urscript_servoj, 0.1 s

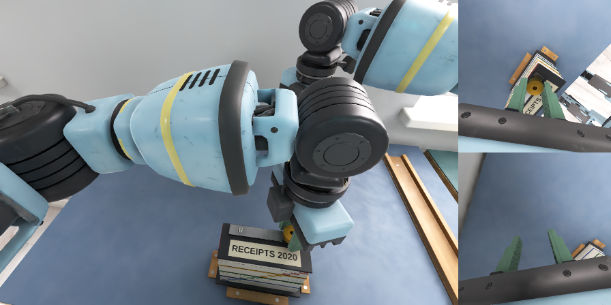R joints 132 25 -93 73 98 -93 -78, 616 -154 923, 0 2 -100, -81 -59 -1, 45. L joints 122 -2 -81 98 90 -99 -157, 384 -97 897, 0 -1 -100, -98 -22 0, 26. Torso joints 325. Base. Head 0 44. Camera 222 0 1229, 72 0 -69, 0 -100 0
servoj([2.3015, 0.4352, -1.6199, 1.2718, 1.7138, -1.6178, -1.3644]) # right
rq_move(150) # right
servoj([2.1228, -0.0434, -1.4171, 1.7073, 1.5766, -1.7201, -2.7410]) # left
rq_move(196) # left
set_torso([0.325])
set_base([0.000, 0.000, 0.0000])
set_head([-0.0017, 0.7680])

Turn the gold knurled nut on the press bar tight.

servoj([2.3013, 0.4347, -1.6199, 1.2706, 1.7138, -1.6179, -1.3651]) # right
servoj([2.1221, -0.0436, -1.4165, 1.7080, 1.5728, -1.7213, -2.6648]) # left
rq_move(210) # left
set_base([0.000, 0.000, -0.0004])
